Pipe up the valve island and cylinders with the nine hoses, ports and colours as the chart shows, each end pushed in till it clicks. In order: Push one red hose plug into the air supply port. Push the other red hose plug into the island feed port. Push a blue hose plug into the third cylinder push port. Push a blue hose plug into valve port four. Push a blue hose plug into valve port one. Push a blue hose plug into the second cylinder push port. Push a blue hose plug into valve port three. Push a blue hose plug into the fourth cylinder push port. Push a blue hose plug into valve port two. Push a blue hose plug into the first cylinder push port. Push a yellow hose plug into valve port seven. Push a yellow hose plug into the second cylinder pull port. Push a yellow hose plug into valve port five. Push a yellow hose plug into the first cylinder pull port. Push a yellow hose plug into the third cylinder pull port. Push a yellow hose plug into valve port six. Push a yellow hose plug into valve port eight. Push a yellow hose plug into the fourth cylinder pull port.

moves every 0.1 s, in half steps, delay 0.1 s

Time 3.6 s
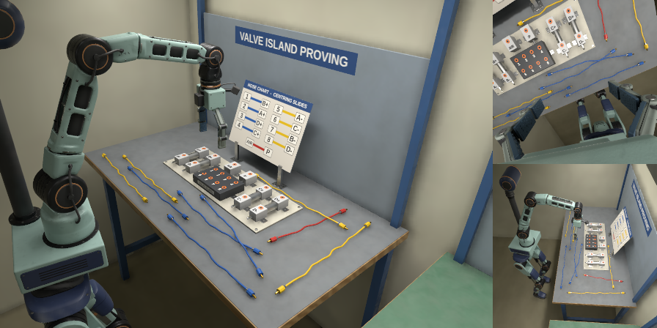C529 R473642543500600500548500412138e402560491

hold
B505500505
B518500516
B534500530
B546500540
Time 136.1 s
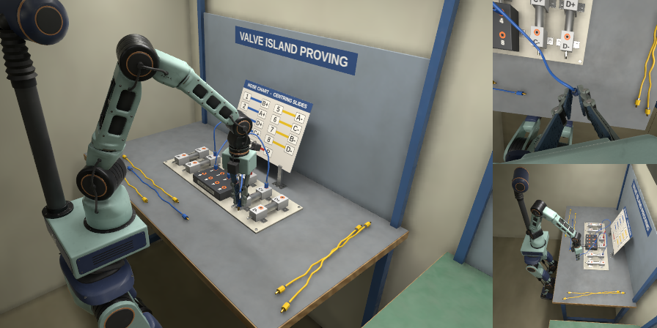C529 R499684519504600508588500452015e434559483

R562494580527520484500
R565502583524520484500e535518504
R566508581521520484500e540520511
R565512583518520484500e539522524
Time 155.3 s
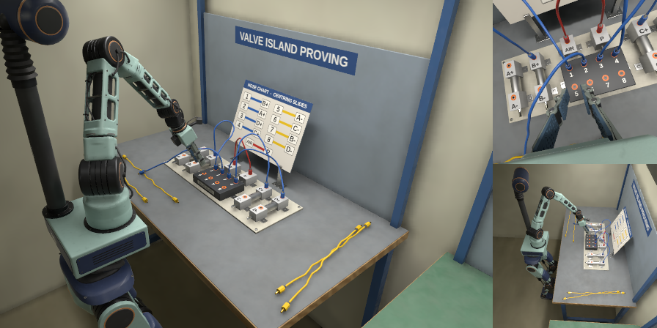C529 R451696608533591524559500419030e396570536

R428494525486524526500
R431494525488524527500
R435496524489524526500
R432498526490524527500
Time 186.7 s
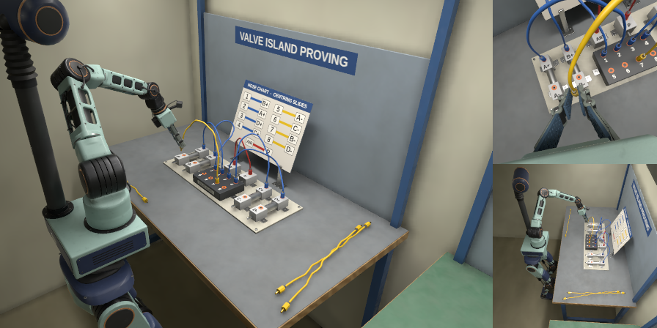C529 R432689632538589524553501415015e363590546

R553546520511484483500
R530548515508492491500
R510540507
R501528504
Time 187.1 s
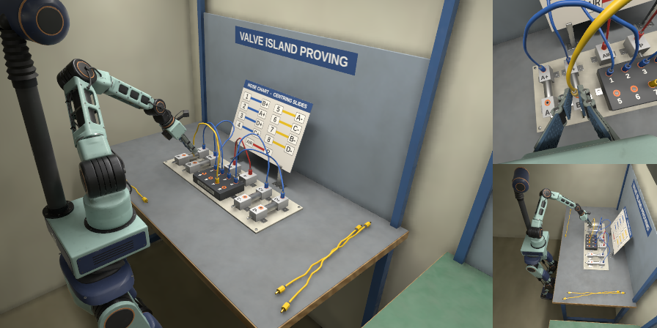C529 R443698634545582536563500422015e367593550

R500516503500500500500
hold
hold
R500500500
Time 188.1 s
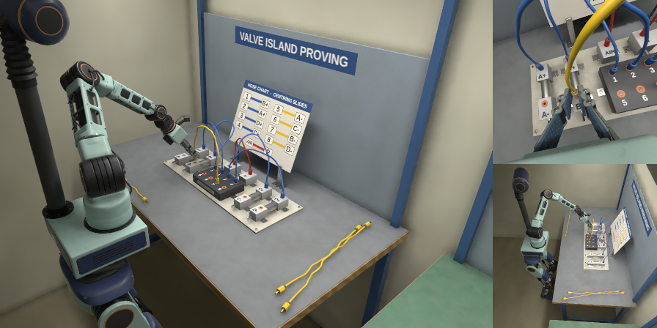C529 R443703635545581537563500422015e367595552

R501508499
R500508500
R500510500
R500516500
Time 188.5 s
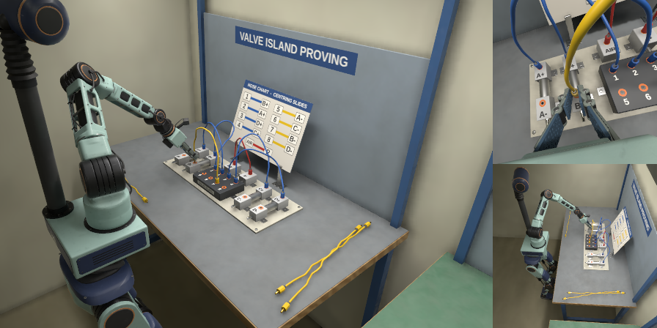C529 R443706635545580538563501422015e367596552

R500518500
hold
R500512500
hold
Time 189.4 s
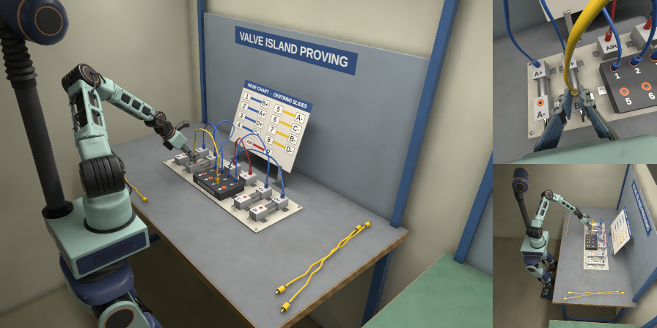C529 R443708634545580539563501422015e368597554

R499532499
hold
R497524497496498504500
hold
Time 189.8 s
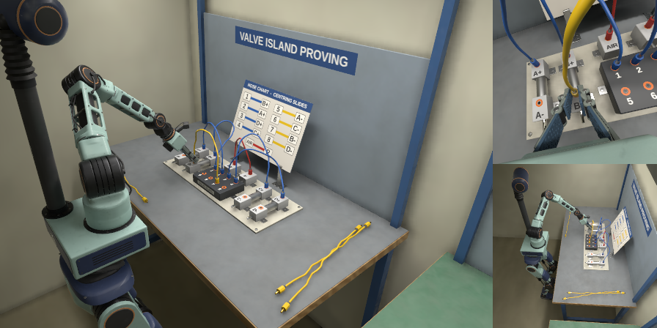C529 R443709635546580539563501422015e368598554

hold
R499514499496500501500
R499504499497500500500
R499500499500500500500
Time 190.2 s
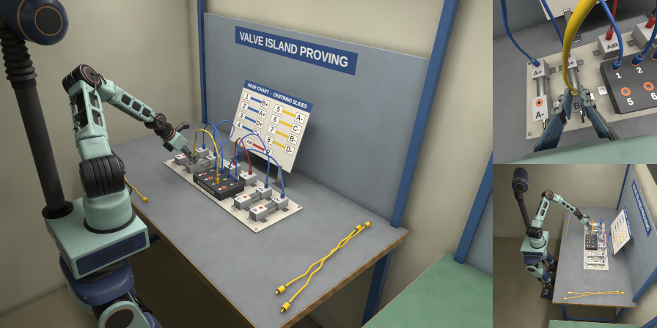C529 R443709635546580539563501423015e368598554

R499498499
hold
hold
R499498499499500501514
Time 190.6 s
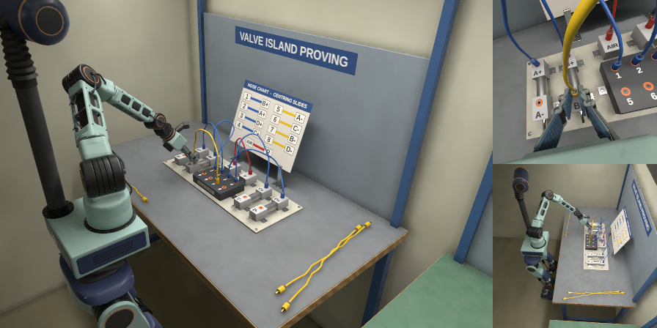C529 R443709635546580539563501423015e368597554

hold
R500498500500500500500
hold
R496492496499498501500
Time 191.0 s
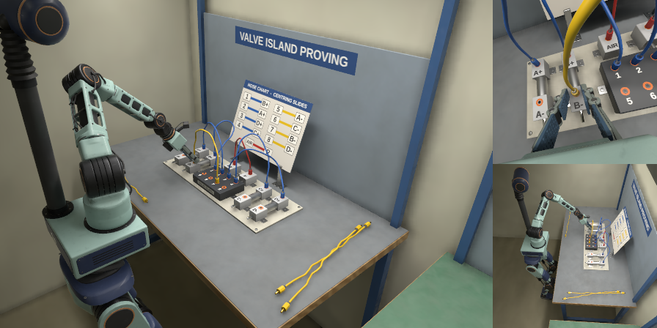C529 R443709635546580539564501423030e368597554

R489478489496496501500
R477462478492492506500
R464450465487484513500
R460452458483478517500
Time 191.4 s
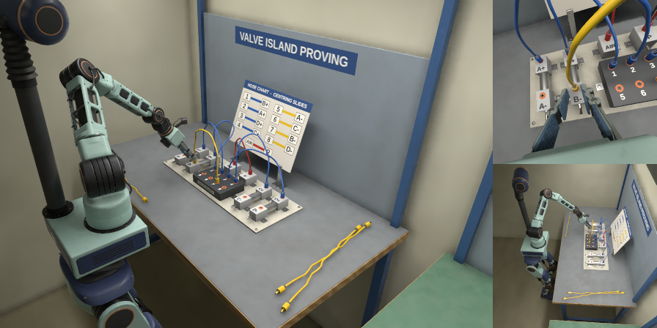C529 R439703631541583537567500426030e369592550

R464466459480474517500
R466480464479474519500
R468486464478474517500e544468481
R470488465476474516500e534480488
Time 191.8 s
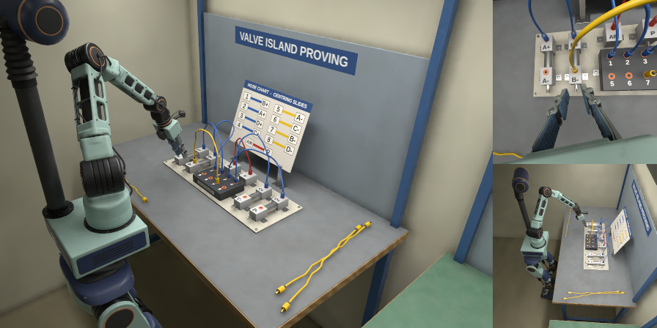C529 R431696623523592531580500440030e379577541

R467494468476474516500e530488495
R468496469475474514500e525496500
R468494469475474512500e520500503
R471496469475474512500e513504507
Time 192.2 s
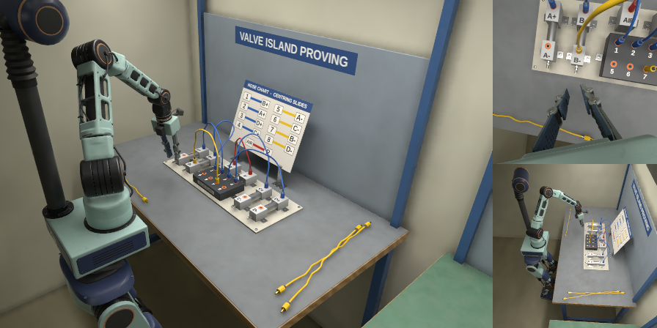C529 R424694615508598517590500457030e386574539

R468498469475474512500
R470500471475474509500
R470498471475474506500
R470500471473474505500
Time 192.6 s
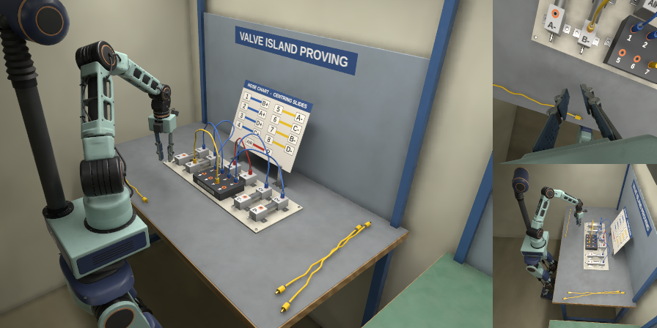C529 R417693609500600498597500476030e388575541

R468502469473474505500
R467502471472476503500
R468502469473476502500
R467504471473474502500
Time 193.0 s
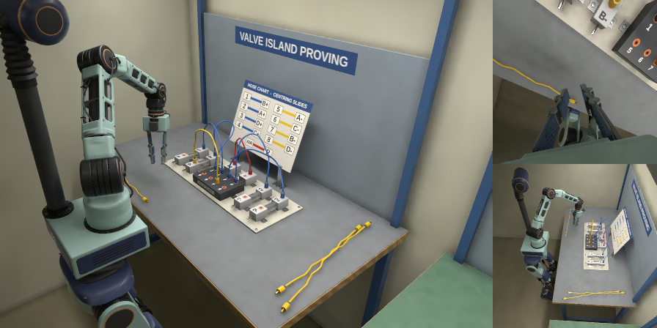C529 R410693602499598478600500496030e386579545

R468504472473474499500
R467506471473474496500
R468508469473474496500
R468510469473474496500
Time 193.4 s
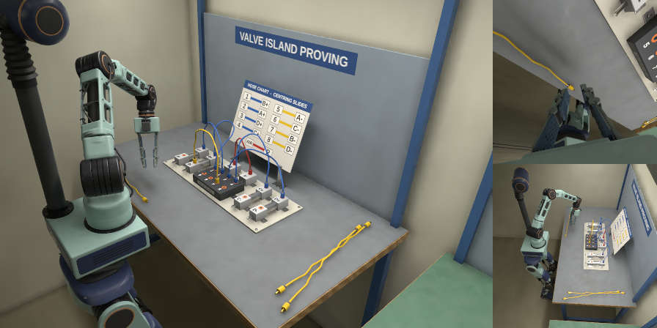C529 R403694595507591459599500516030e382585549

R470512471473476493500e461536518
R473516471474476492500
R474522469476474490500
R480532472476474490500
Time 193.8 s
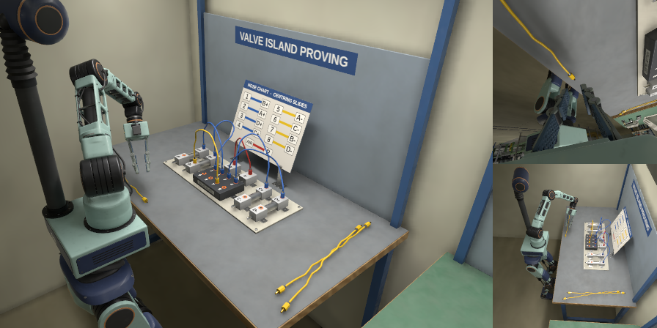C529 R397697589521581445594500535030e375592553

R484546473474474489500
R491554477477478489500
R503554483484482490500
R505544489491488494500
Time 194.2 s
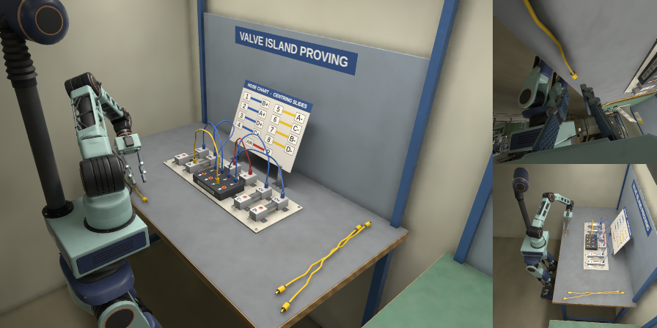C529 R394707583537568437586500551030e367604557

R504530493494494497500
R503514497499496499500
hold
R499500499500500500500
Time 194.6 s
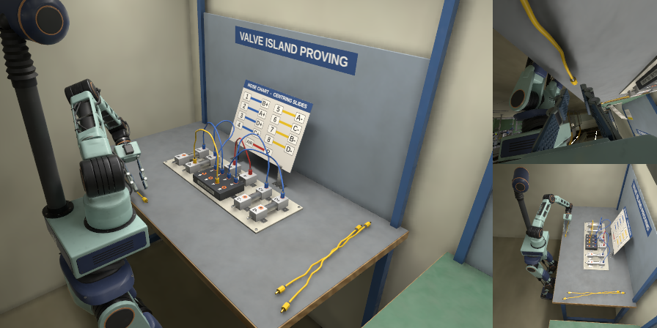C529 R395713582542564436583500556030e364610559

hold
hold
hold
R510518487500494500497
R518538476500490500500
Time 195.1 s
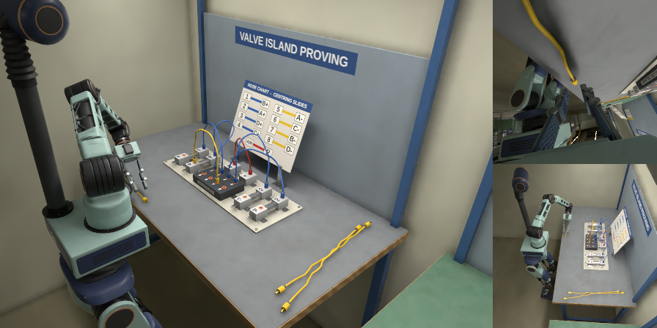C529 R394713582542564436583500555030e364611559

R517538477e486512497
R510528487e490512499
R504516493e497506500
R503508494e500500500
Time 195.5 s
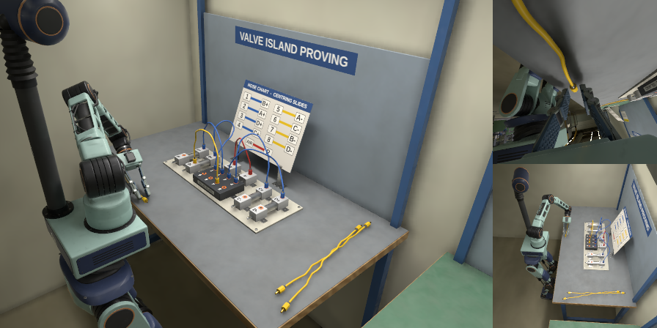C529 R398721577545564438581500559027e362613559

R501504499
hold
hold
hold
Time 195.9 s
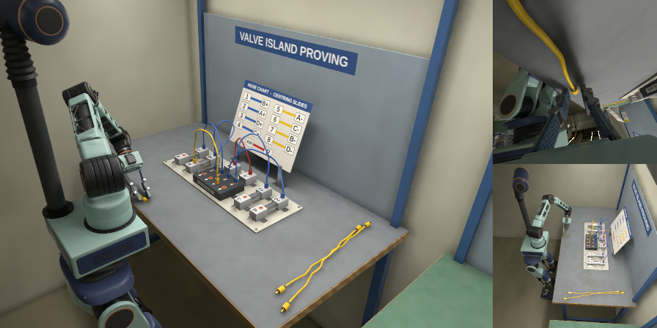C529 R398722577545564438581500559027e362613559

R500500500500498500473
hold
hold
hold
hold
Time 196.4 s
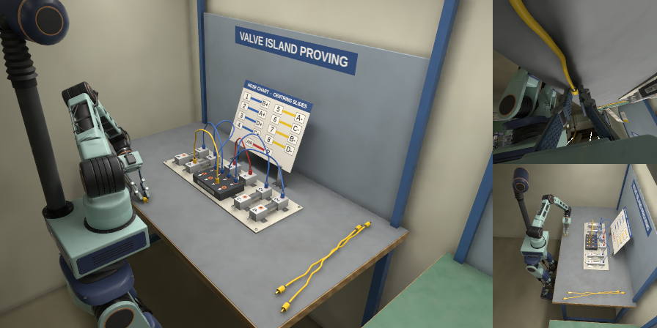C529 R398722577546564438580500560016e362613559

hold
R501486499503504500500
R503464500507508504500
R509442503513512510500
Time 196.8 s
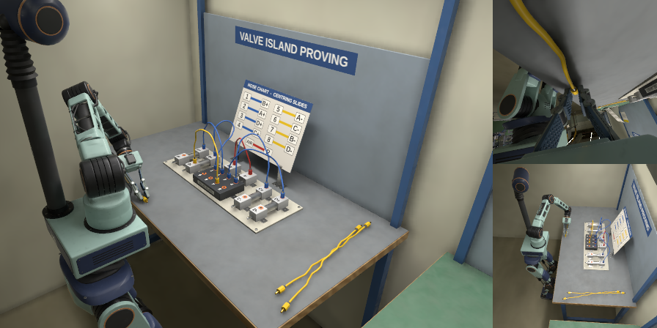C529 R398721577545565438581500559015e362612559

R517432505519518512500
R526436511523522514500
R533450515523524514500
R537464519521524512500
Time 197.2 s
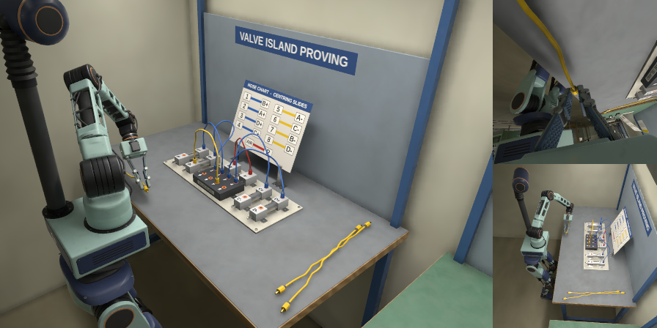C529 R402707578531576444588499548015e370594553

R538474521523524511500
R540480519526524508500
R541480518528524508500
R540482519528522508500
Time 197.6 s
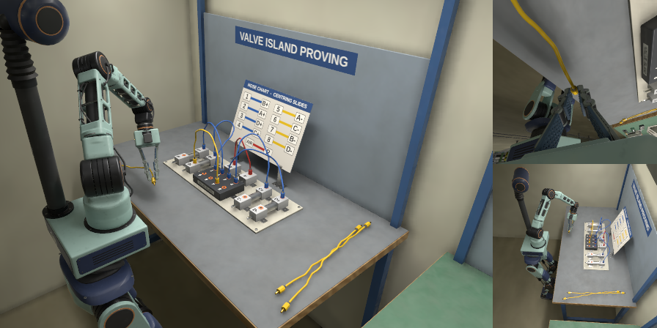C529 R410701582515588454595500531015e381584548

R540484519527522507500
R541486518527524504500e526468470
R540488516528524502500e522470469
R538490518528522502500e525470469
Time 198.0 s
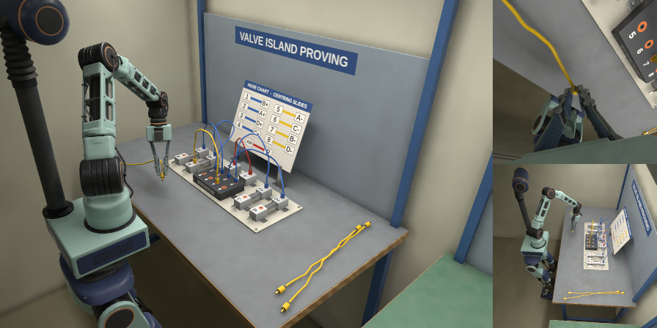C529 R419697587504596472599500514015e389576542

R538490518528522502500e525472469
R537492516528522500500
R537492516527524498500
R538492515527524498500
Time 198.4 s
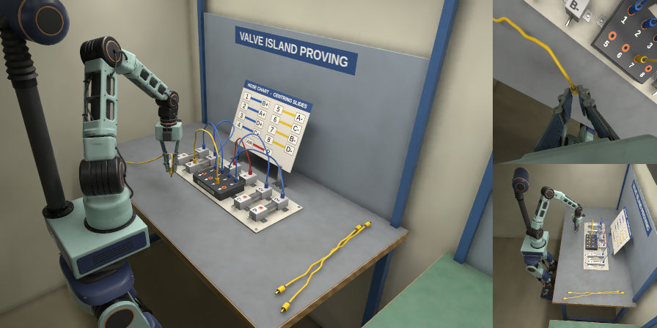C529 R428695590500600494600500496015e394570535

R537494516528522497500
R534494516528522494500
R533494515527522493500
R534496516527524493500
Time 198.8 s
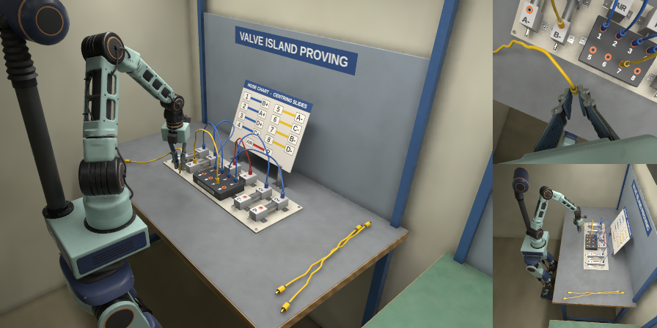C529 R436694594503599514598500479015e398565529

R536496518528524491500
R531498519527522490500
R531498519525524488500
R531500519524524487500
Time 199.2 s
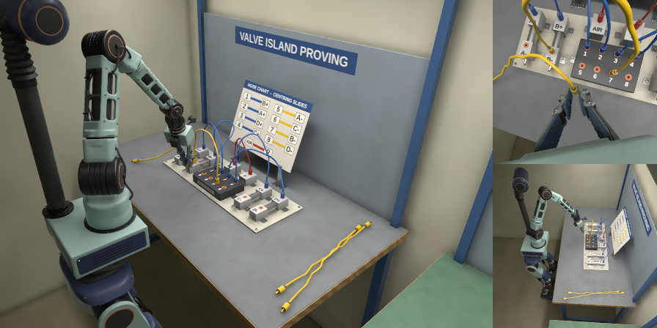C529 R443693598514593533592500462015e400563525

R531502522524522487500
R534508528525522486500
R537514536524524484500
R532524536518518487500
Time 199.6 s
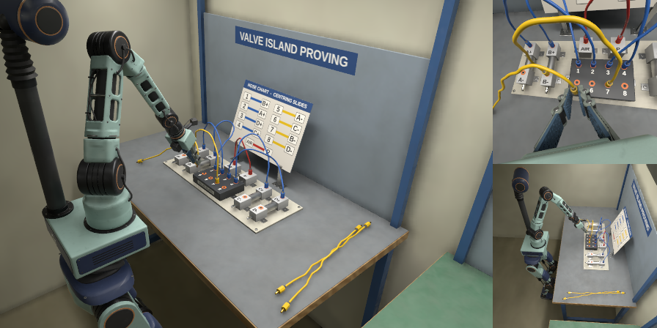C529 R451694603530584546584500446015e405564525

R519540527511510491500
R509540514507506496500
R501526504
R499514501
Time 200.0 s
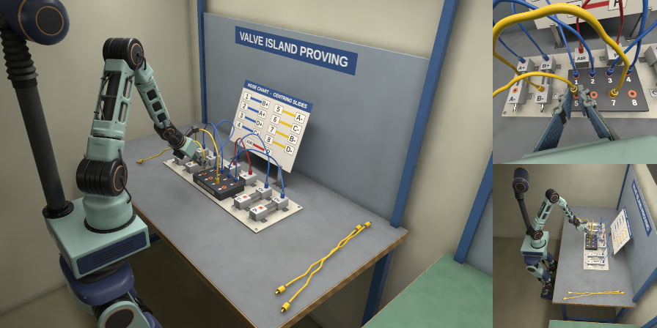C529 R455701609541577550578500437015e411570534

R500506500
R500504500
hold
hold
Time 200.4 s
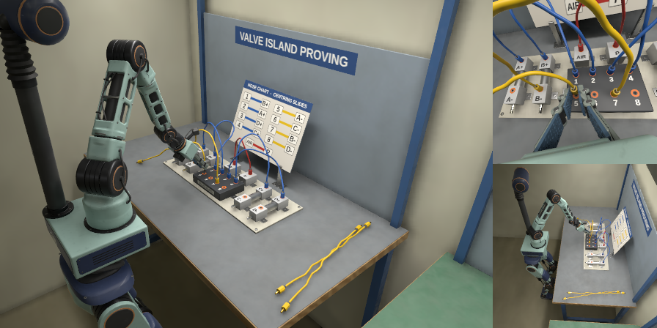C529 R455703609540576550578500437015e412571536

hold
R497506497501500499500
R494512497506500497500
R494510500
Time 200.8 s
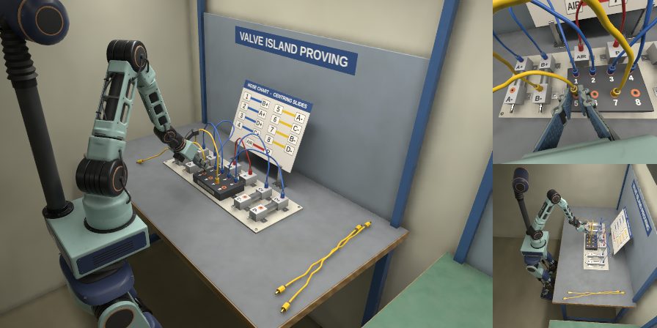C529 R455704609541576550578500437015e413572536

R499508501
R500508500
R500512500
R500514500
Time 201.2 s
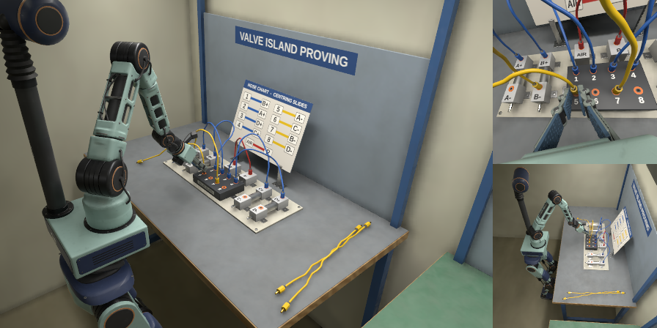C529 R454706609541575552578501437015e414573538

R500516500499500501500
R500516500
hold
hold
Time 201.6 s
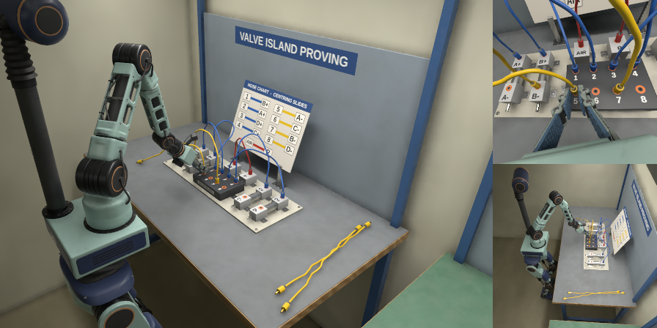C529 R455708609541575552578501437015e415575539

hold
hold
hold
R499514499
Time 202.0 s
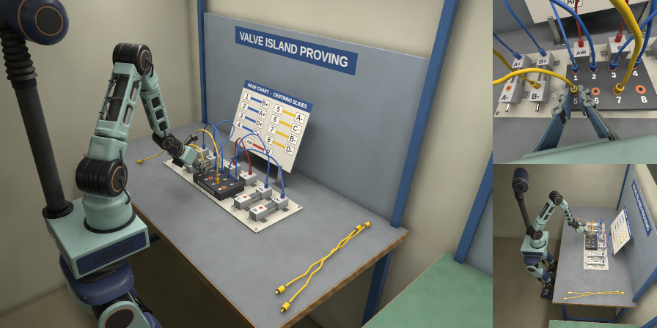C529 R455708609541575552578501437015e415575539

R499522499496498501500
R499528499
R499534499494500503500
hold
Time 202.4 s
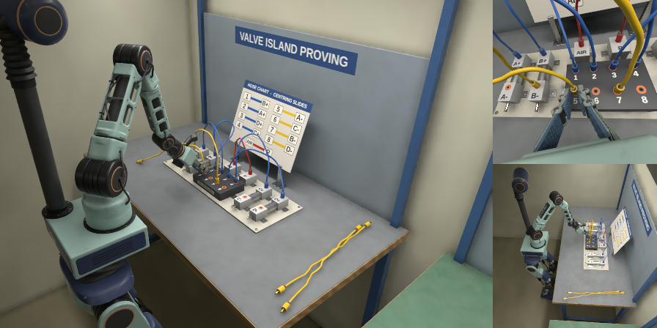C529 R454709609542574553578500438015e416576540

R497524497494500506500
hold
hold
hold
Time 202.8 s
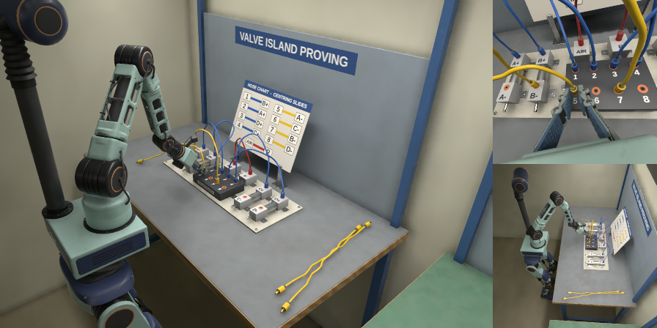C529 R455710609542574553578501437015e416576541

R497512497496500501500
R499502499
R499498499499500501500
R499496499
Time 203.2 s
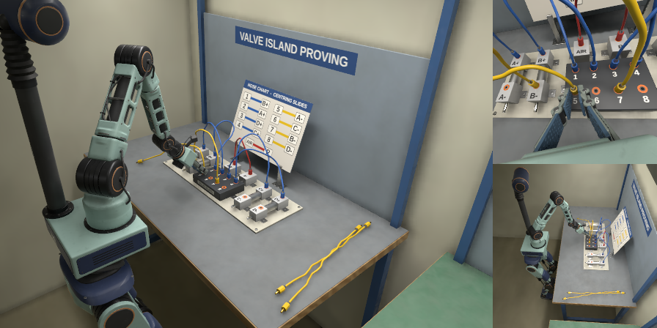C529 R455710609542575552578500437015e416576540

hold
hold
hold
hold
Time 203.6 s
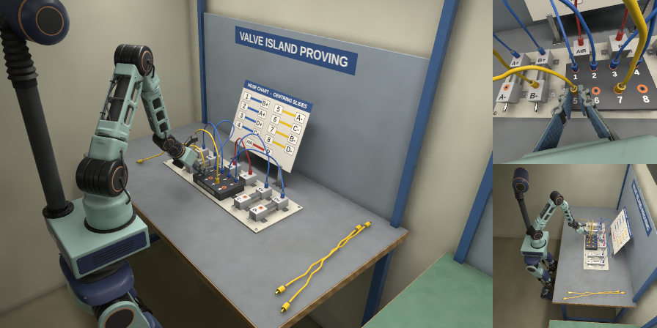C529 R455710609541575552578500437015e416576540

R499496499500500500514
hold
hold
hold
R499496499
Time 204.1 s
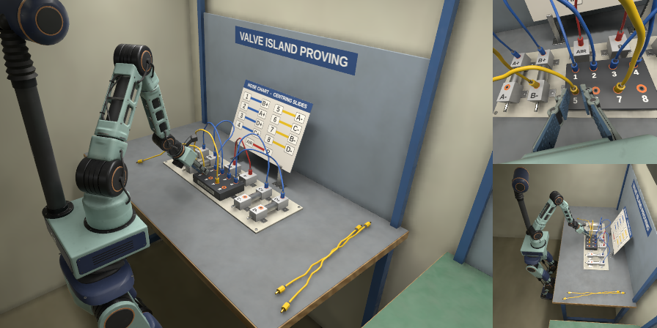C529 R454709609541575552578501437030e416575540

R493484490499502501500
R483474483494504503500
R476470485492508506500
R472470489492512506500
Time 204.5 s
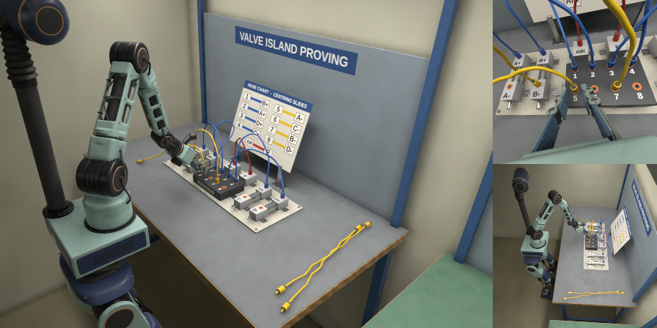C529 R453706607541576550577500436030e412572537

R469468492490512507500e428480480
R470472496492512509500e429488484
R476482505494510506500e445498494
R479490513496508504500e469502500
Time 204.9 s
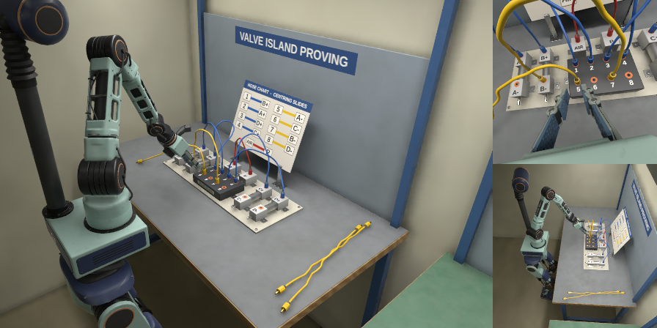C529 R446699605541581541571500430030e398568533

R485496513494508506500e503500500
R485496510496508507500e530496495
R483494509496508507500e535496495
R482494507494508506500e530498498
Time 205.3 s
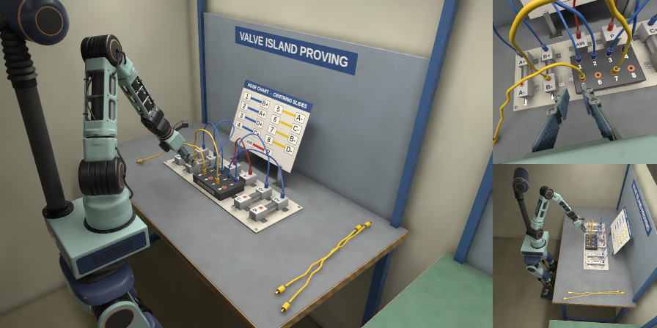C529 R442697607540584536567500426030e397568532

R471494519490514510500e533504507
R458492532486522517500
R448492539485524521500
R444494540486524523500
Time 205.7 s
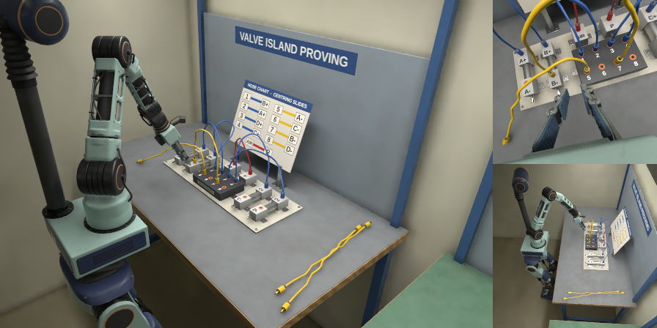C529 R436695612536590525558500418030e404569534

R444496543488526524500e536534538
R445496545488526524500e544540540
R450496543490524524500e547544540
R448498545492524526500e546550539
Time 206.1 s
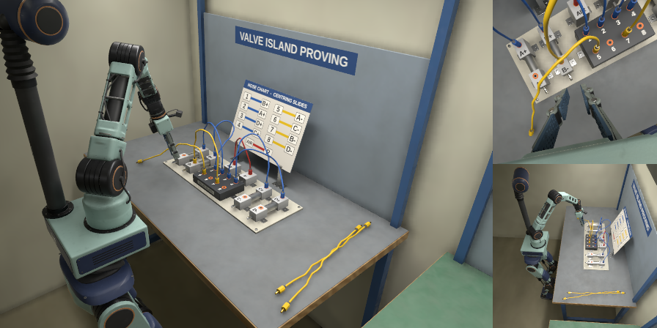C529 R423694621523597510541500409030e412576542

R448500545493526524500e543554539
R450500543493526524500e542556538
R450500543495526526500e539558535
R450502543498526525500e536560532
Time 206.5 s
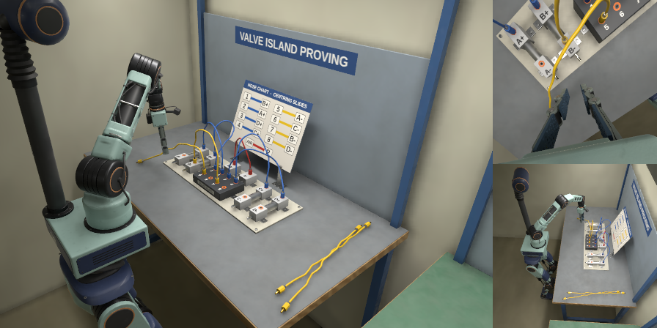C529 R412693631506600501522500402030e421588551

R451504542498524525500e533560526
R450506540499524527500e531560525
R451508539502526527500e531558522
R452508537503526525500e530554515
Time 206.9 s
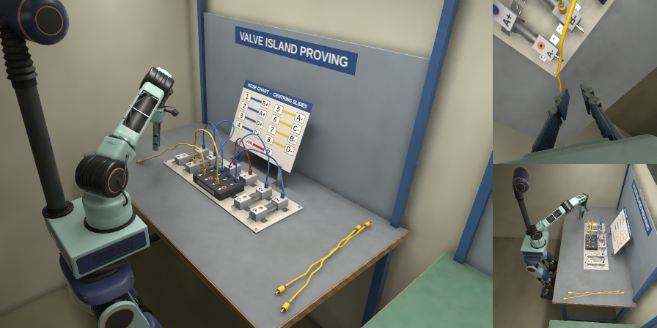C529 R401694640486599499503499400030e428601557

R452512537503526525500e530556512
R454518536505524527500e531552508
R457530530507526527500e541550501
R461542523507526527500e545552497
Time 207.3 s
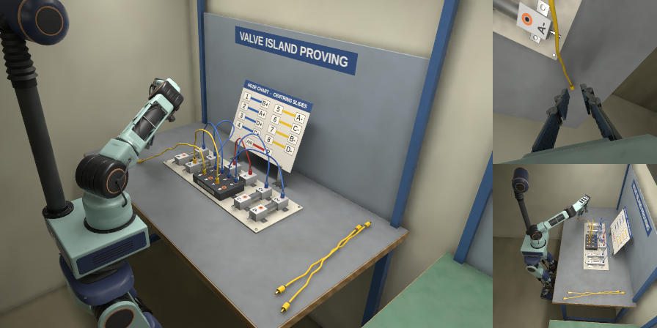C529 R391696648467594505483500401030e434614561

R472548515506522523500e538544495
R485552507506516517500
R492542503506510511500
R496526501503506506500
